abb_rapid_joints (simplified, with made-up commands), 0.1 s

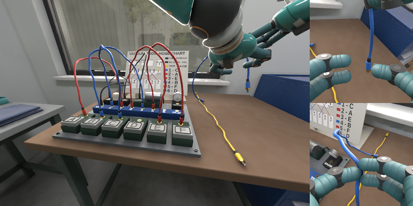R joints 48 68 -14 103 -110 63 -77, 603 -308 282, 75 32 -59, 38 -92 -1, 0, tips 0 -9 129, 12 5 131, -12 5 131. L joints 115 18 -103 85 -161 28 31, 537 -257 225, 56 -72 -40, -68 -68 26, 24, tips 0 21 130, 12 -21 131, -12 -20 130. Torso joints 480. Base. Head 0 23. Camera 201 0 250, 92 0 -39, 0 -100 0
T_ROB_R: MoveAbsJ [48.0,68.2,-14.1,103.0,-109.8,62.9,-77.5], v10, fine, tool0;
T_ROB_R: g_MoveTo 0.0;
T_ROB_R: Set_thumb [0.0,-9.1,129.2];
T_ROB_R: Set_index [11.5,4.7,130.7];
T_ROB_R: Set_middle [-11.5,5.3,130.9];
T_ROB_L: MoveAbsJ [114.7,18.1,-103.1,84.9,-161.3,27.6,31.4], v10, fine, tool0;
T_ROB_L: g_MoveTo 24.4;
T_ROB_L: Set_thumb [0.0,21.1,129.7];
T_ROB_L: Set_index [11.5,-20.6,130.7];
T_ROB_L: Set_middle [-11.5,-20.2,130.5];
Set_torso [480.0];
Set_base [0.0,0.0,0.0];
Set_head [0.0,23.1];

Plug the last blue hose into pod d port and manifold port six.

T_ROB_R: MoveAbsJ [47.7,68.1,-14.1,102.8,-109.8,62.7,-77.7], v20, fine, tool0;
T_ROB_R: g_MoveTo 0.4;
T_ROB_R: Set_thumb [0.0,-3.2,125.3];
T_ROB_R: Set_index [11.5,0.1,127.8];
T_ROB_R: Set_middle [-11.5,-0.1,127.9];
T_ROB_L: MoveAbsJ [114.1,13.3,-102.5,80.5,-156.9,30.3,29.6], v200, fine, tool0;
T_ROB_L: g_MoveTo 24.1;
T_ROB_L: Set_thumb [0.0,20.4,129.6];
T_ROB_L: Set_index [11.5,-20.2,130.5];
T_ROB_L: Set_middle [-11.5,-20.2,130.4];
Set_torso [480.8];
